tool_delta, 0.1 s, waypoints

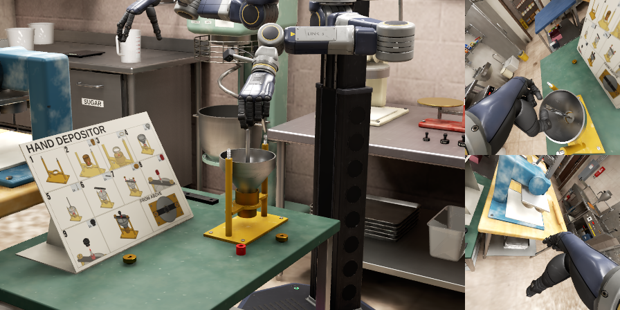R -283 222 2223, 0 100 0, -89 0 -45, 96, tips 15 -12 123, 21 106 124, 4 106 125, -13 107 122, -28 104 102. L 41 385 1664, -2 100 -5, 33 6 94, 13, tips 17 -27 107, 18 -66 108, 6 -43 74, -10 -40 64, -21 -39 59. Base. Camera 1419, 0 26 97, 100 0 0

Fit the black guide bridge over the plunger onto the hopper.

R500500500500500500500t500500500 L500499490498500500499t500500500m500499499r500500501l500500500 B500500500
